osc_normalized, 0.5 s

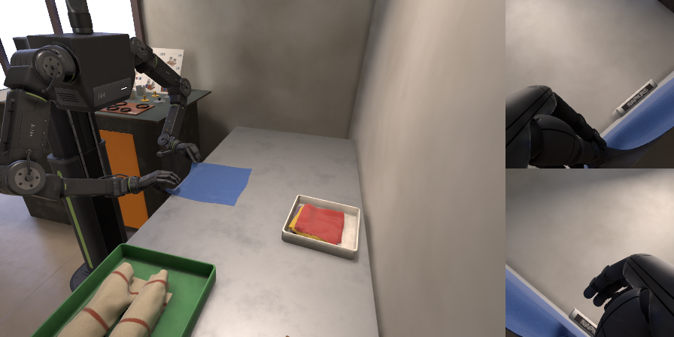R 356 -67 822, 79 31 -53, 49 20 85, 50, tips 13 7 105, 18 70 106, 3 70 105, -11 70 102, -23 67 92. L 337 155 811, 72 -31 -62, -57 24 -79, 0, tips 12 -35 106, 18 -43 106, 2 -39 106, -11 -38 102, -23 -39 92. Base. Camera 852 -856 1383, -21 85 -48, 97 25 3

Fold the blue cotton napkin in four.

[-0.019, -0.006, -0.019, -0.011, 0.031, 0.000, 0.34, 0.001, 0.050, 0.001, 0.000, -0.049, 0.001, 0.000, -0.041, 0.001, 0.000, -0.042, 0.001, 0.002, -0.015, 0.001, 0.000, 0.000, 0.000, 0.000, 0.000, 0.000, 1.00, 0.000, 0.000, 0.000, 0.000, 0.000, 0.000, 0.000, 0.000, 0.000, 0.000, 0.000, 0.000, 0.000, 0.000, 0.000, 0.000, 0.000, 0.000]
